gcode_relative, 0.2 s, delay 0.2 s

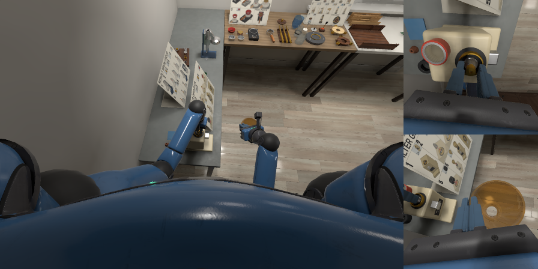R 451 -209 310, 68 19 -71, 27 -96 0, 4. L 480 24 209, 0 0 -100, -20 -98 0, 27. Base. Camera 91 0 988, 42 0 -91, 1 -100 0

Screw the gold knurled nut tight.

T1 G91 G1 X0.0 Y0.0 Z0.0 A0.0 B0.0 C0.0 S4.0
T2 G91 G1 X0.2 Y0.0 Z-0.4 A0.0 B0.0 C22.1 S26.6
